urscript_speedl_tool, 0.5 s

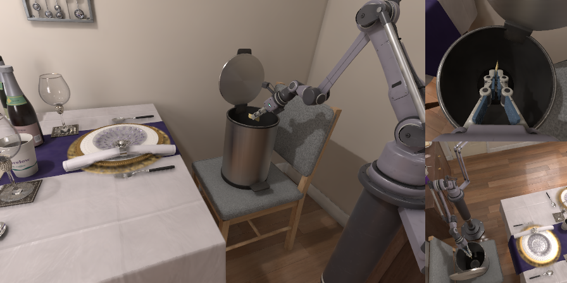R 224 427 1017, -49 73 47, 69 0 72, 2. Camera 504, 3 49 87, 100 -6 0

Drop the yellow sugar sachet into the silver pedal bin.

speedl(in_tool([-0.001, 0.001, 0.000, 0.00, 0.00, 0.00]), a=5)
rq_move(177)
